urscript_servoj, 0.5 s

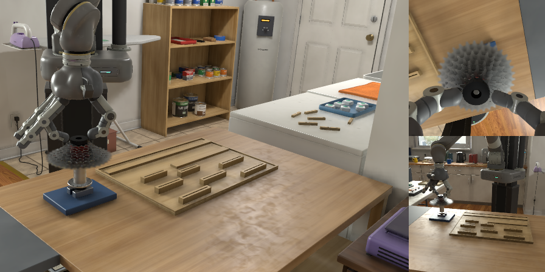R joints -24 37 -31 99 8 59 46, 622 1 159, 0 0 -100, 19 -98 0, 42, tips 0 -34 158, 30 125 157, 0 32 160, -30 125 157. Torso joints 786. Base. Camera 1655 -3 529, -91 27 -32, 26 96 7
servoj([-0.4128, 0.6518, -0.5446, 1.7283, 0.1383, 1.0330, 0.7946])
rq_move(185)
set_thumb([0.000, -0.034, 0.158])
set_index([0.030, 0.125, 0.157])
set_middle([0.000, 0.032, 0.160])
set_ring([-0.030, 0.125, 0.157])
set_torso([0.786])
set_base([0.000, 0.000, 0.0000])

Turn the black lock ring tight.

servoj([-0.2048, 0.6000, -0.2642, 1.7243, -0.0670, 0.9897, -0.1070])
set_index([0.030, 0.124, 0.157])
set_base([0.000, 0.000, 0.0002])
